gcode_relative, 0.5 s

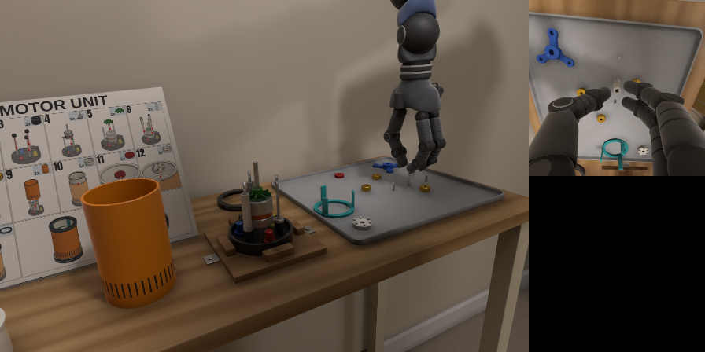R 462 -439 67, -1 0 -100, -94 35 0, 19, tips 0 -22 177, 15 20 178, -15 20 178. Base. Camera 163 308 307, 68 -66 -32, -71 -70 -7

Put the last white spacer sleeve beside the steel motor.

G91 G1 X0.0 Y0.0 Z0.0 A0.0 B0.0 C0.0 S0.9
M100 (thumb) 0.0 9.6 0.1
M100 (index) 0.0 -9.0 0.0
M100 (middle) 0.0 -9.2 0.9
